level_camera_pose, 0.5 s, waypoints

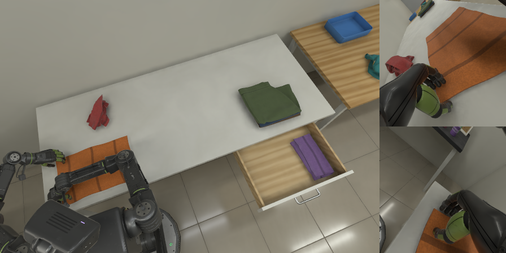R -685 1250 168, 3 100 -1, -93 3 -38, 41, tips 14 18 124, 21 75 125, 4 75 125, -12 76 122, -27 77 109. L -770 1250 370, 6 100 2, -92 7 -38, 42, tips 15 -18 124, 21 -75 125, 4 -75 125, -13 -76 122, -28 -78 109. Base. Camera 2066, -2 90 43, 100 2 0
R329812292503600499407503462041t500500500i500500500m500500500r500500500l500500500 L307812342506600502408507462042t500500500i500500500m500500500r500500500l500500500 B500500500

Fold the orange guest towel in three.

R329814292503600499407503462041 L308813342506600501407506463042t500500501
